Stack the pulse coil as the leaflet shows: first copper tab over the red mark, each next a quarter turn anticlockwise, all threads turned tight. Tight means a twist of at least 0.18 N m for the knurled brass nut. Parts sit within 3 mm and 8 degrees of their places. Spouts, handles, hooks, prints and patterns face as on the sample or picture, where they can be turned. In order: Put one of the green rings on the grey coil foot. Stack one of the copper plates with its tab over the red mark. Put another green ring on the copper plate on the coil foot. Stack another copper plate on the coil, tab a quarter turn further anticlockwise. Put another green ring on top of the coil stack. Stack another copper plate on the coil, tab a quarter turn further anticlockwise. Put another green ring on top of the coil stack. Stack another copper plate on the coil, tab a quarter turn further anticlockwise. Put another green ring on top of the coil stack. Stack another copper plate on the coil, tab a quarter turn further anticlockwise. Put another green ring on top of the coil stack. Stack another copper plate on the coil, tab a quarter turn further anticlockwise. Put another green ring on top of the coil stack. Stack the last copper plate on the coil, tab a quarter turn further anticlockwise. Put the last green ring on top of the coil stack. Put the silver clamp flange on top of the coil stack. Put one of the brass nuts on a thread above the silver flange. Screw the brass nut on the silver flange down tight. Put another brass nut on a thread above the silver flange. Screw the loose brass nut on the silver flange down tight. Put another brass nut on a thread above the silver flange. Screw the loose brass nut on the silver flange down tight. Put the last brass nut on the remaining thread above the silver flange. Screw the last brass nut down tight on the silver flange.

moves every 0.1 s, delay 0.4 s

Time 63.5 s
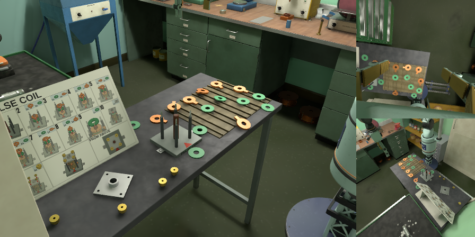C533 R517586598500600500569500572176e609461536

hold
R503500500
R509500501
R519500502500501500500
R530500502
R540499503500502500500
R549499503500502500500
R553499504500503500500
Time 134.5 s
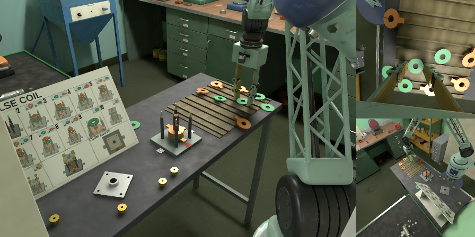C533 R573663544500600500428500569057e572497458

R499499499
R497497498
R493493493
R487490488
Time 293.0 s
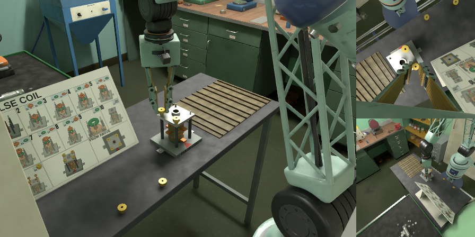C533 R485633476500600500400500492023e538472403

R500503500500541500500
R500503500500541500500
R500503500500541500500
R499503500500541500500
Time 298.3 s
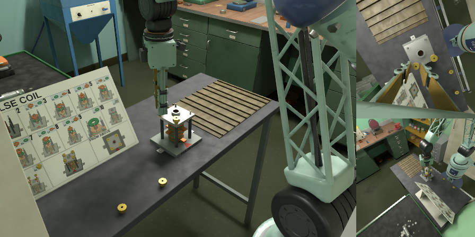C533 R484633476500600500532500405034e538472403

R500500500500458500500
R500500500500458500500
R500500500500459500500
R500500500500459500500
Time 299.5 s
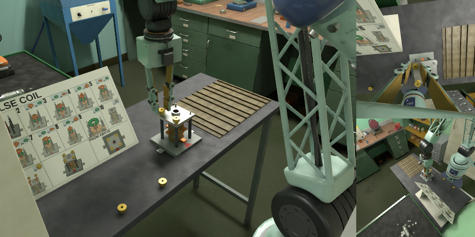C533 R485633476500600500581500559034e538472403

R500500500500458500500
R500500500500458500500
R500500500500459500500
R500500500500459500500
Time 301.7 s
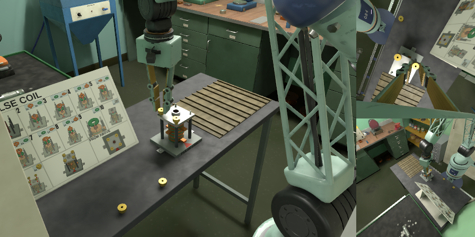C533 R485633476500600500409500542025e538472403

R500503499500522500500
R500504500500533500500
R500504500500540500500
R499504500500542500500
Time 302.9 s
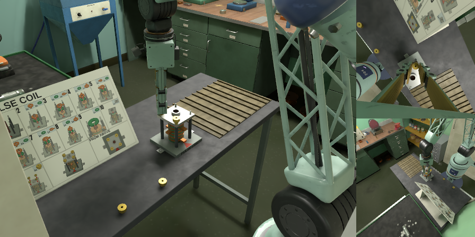C533 R485633475500600500496500600024e538472403

R499503501501542500500
R499503501501542500500
R499503501500543500500
R499503501500543500500
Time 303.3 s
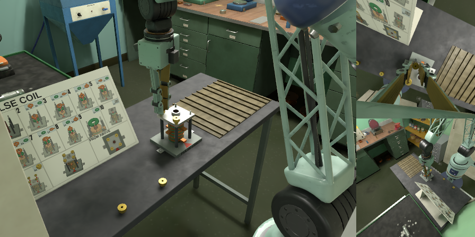C533 R485633475500600500555500584024e538472403

R500503501500542500500
R500503501501542500500
R500503501501542500500
R500503501500542500500
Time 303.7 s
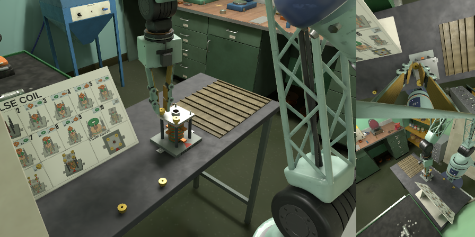C533 R485633475500600500594500535024e538472403

R500503501500542500500
R500503501500542500500
R501503501500542500500
R501503501500542500500
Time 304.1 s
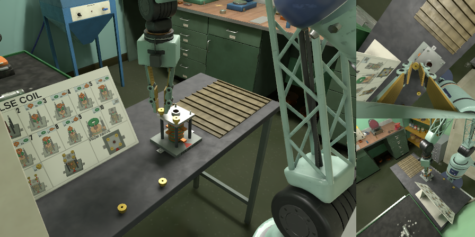C533 R485633475500600500597500474024e538472403

R501503501500542500500
R501503501500542500500
R501503501500542500500
R501503501500543500500
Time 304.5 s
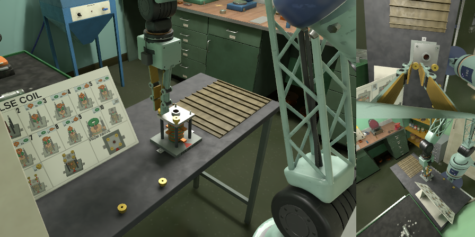C533 R484633475500600500563500423024e538472403

R501503500500543500500
R501503500500542500500
R501502500500536500500
R501501500500528500500
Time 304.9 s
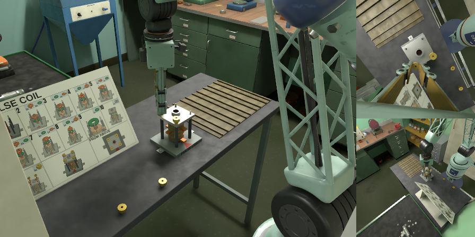C533 R484633475500600500506500400024e538472403

R501500500500517500500
R501500500500508500500
hold
hold
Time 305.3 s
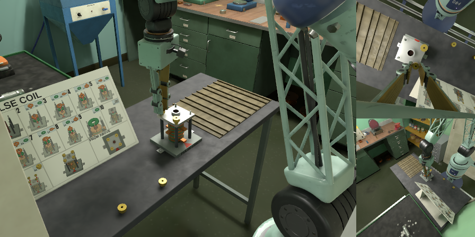C533 R484633476500600500449500414024e538472403

R501500500500500500510
R501500500500500500509
hold
hold
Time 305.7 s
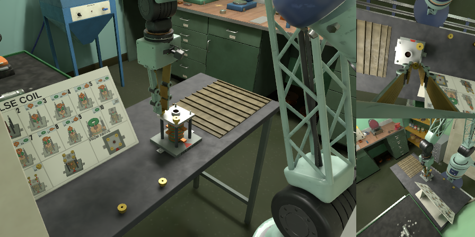C533 R484633476500600500436500423024e538472403

R500500500500498500500
R500500500500492500500
R499500500500484500500
R499500500500472500500
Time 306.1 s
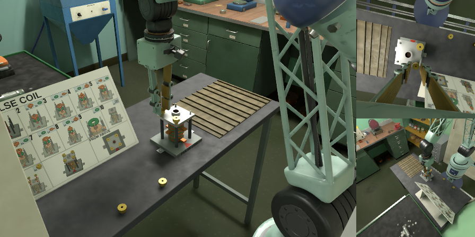C533 R485633476500600500436500423033e538472403

R500500500500463500500
R501500500500459500500
R500500500500459500500
R500500500500459500500
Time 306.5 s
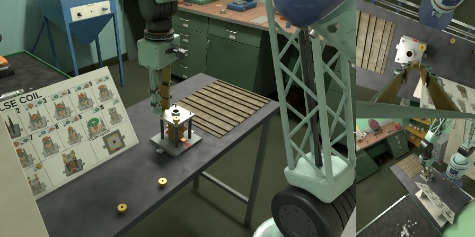C533 R485633475500600500450500413033e538472403

R500500500500458500500
R500500500500458500500
R500501500500459500500
R500501500500459499500
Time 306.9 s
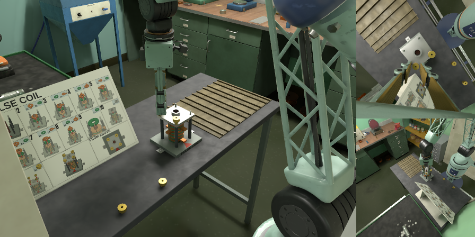C533 R485633475500600500509500400033e538472403

R500500500500459500500
R500500500500458500500
R501500500500458500500
R499500500500459500500
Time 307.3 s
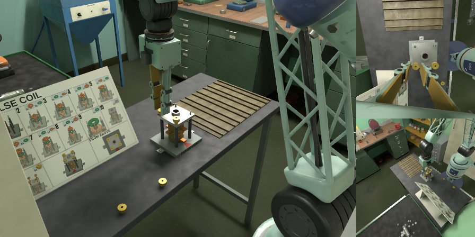C533 R485633475500600500565500424033e538472403

R500500500500459500500
R500500500500459500500
R500500500500459500500
R500500500500458500500
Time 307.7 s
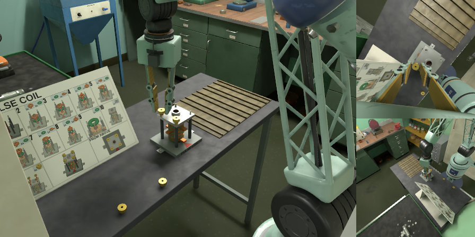C533 R485633475500600500597500477033e538472403

R500500500500458500500
R500500500500459500500
R500500500500459500500
R500500500500458500500
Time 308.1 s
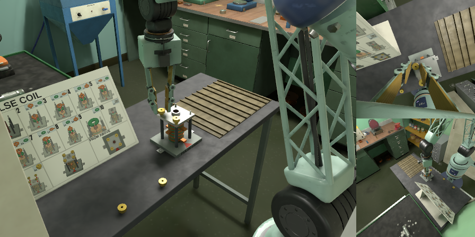C533 R485633476500600500592500538034e538472403

R500500500500458500500
R500500500500459500500
R500500500500459500500
R500500500500459500500
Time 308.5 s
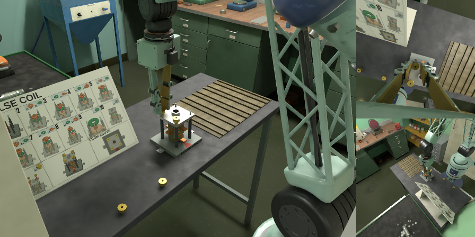C533 R485633476500600500552500585034e538472403

R500500500500459500500
R500500500500458500500
R500500500500458500500
R500500500500459500500
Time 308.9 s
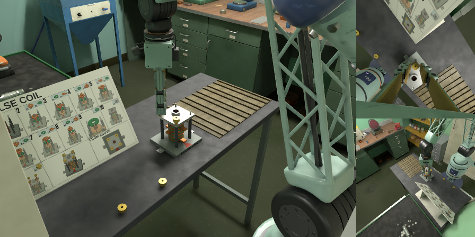C533 R485633476500600500493500600033e538472403

R500500500500460500500
R500500500500468500500
R500500500500478500500
R500500500500489500500
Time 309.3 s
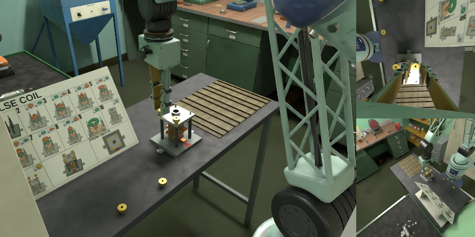C533 R485633476500600500435500576033e538472403

hold
hold
R500500500500501500487
hold
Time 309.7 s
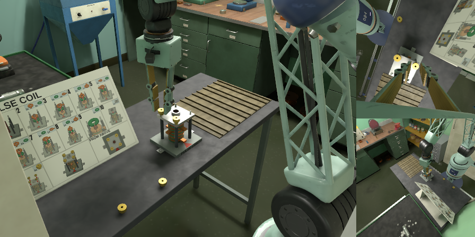C533 R485633476500600500410500543033e538472403

hold
hold
hold
hold
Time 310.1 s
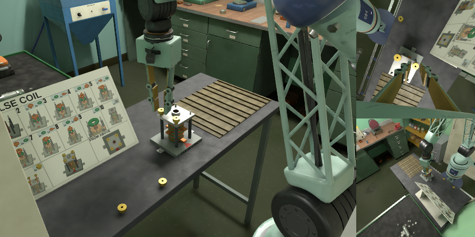C533 R485633476500600500410500543033e538472403

hold
R500500500
hold
R500500500500500500495
R500500500500501500500
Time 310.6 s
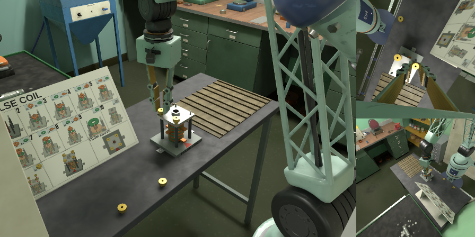C533 R485633476500600500410500543024e538472403

R500502500500507500500
R500503500500516500500
R500503500500528500500
R500504500500537500500
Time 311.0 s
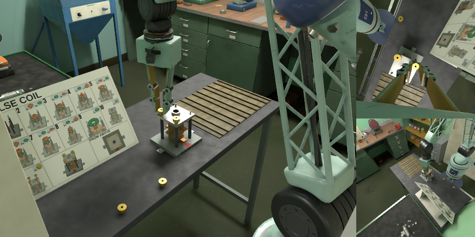C533 R485633476500600500410500543024e538472403

R500504500500541500500
R500504500500542500500
R500503500500542500500
R500503500500542500500
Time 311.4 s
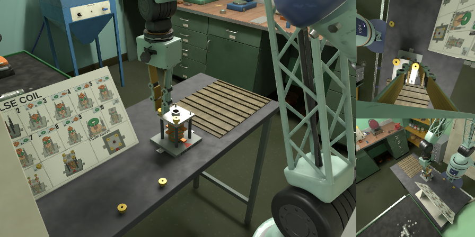C533 R485633475500600500427500568024e538472403

R500503500500542500500
R500503500500542500500
R500503500500542500500
R500503500500543500500
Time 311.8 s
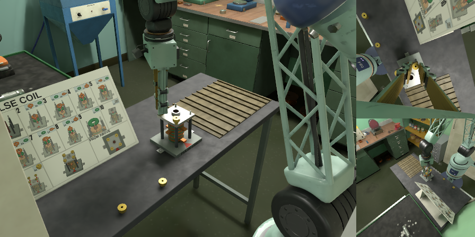C533 R485633475500600500480500598024e538472403

R500503500500543500500
R500503501500542500500
R500503501500542500500
R500503501500542500500
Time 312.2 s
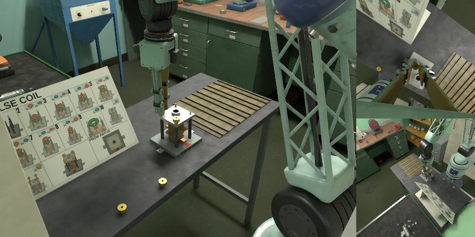C533 R485633475500600500541500591024e538472403

R500503501500542500500
R500503501500542500500
R500503501500542500500
R500503501500542499500
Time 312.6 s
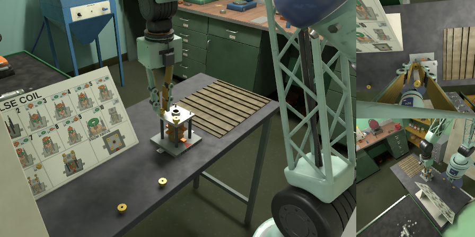C533 R485633475500600500587500549024e538472403

R500503501500542500500
R500503501500542500500
R500503501500542500500
R500503501500542500500
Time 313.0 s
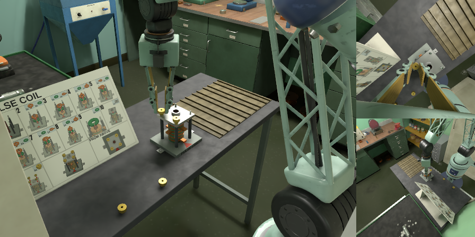C533 R485633475500600500599500489024e538472403

R500503501500542500500
R500503501500542500500
R500503501500542500500
R500503501500542500500
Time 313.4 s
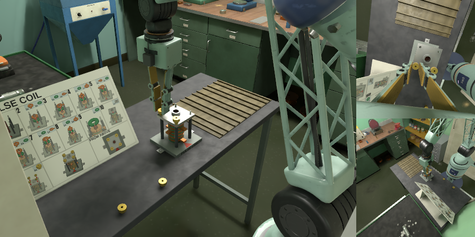C533 R485633475500600500575500433024e538472403

R501503501500542500500
R501503500500543500500
R500503500500542500500
R500503500500540500500
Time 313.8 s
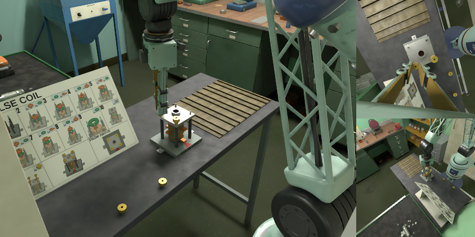C533 R484633475500600500522500402024e538472403

R501501500500533500500
R501500500500523500500
R501500500500512500500
hold
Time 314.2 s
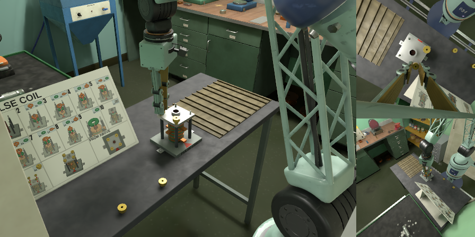C533 R484633475500600500461500408024e538472403

hold
R500500500500500500510
R500500500500500500509
hold
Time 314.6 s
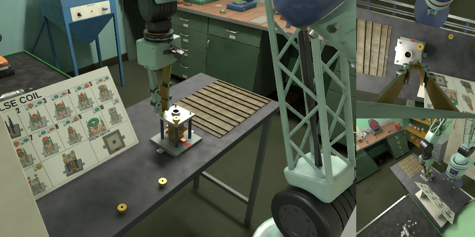C533 R484633475500600500436500423024e538472403

hold
hold
hold
R500500500500499500500
R500500500500492500500
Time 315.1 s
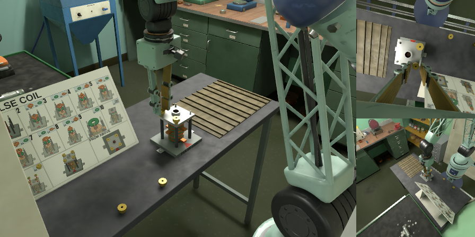C533 R485633475500600500436500423033e538472403

R500500500500484500500
R500500500500472500500
R500500500500463500500
R500500500500459500500
R500500500500459500500
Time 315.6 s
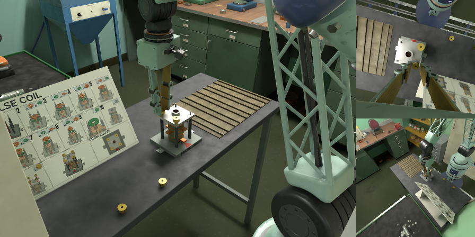C533 R485633475500600500443500418033e538472403

R500500500500458500500
R500500500500458500500
R500500500500459500500
R500500500500459500500
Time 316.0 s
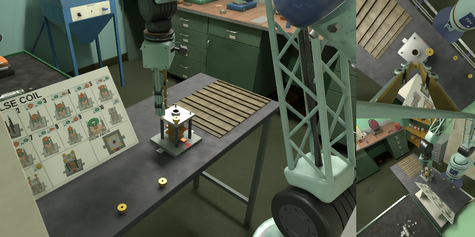C533 R485633475500600500493500400033e538472403

R500500500500459500500
R500500500500459500500
R500500500500458500500
R500500500500458500500
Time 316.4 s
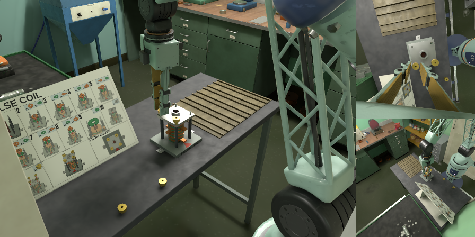C533 R485633475500600500553500415033e538472403

R500500500500459500500
R500500500500459500500
R500500500500459500500
R500500500500458500500
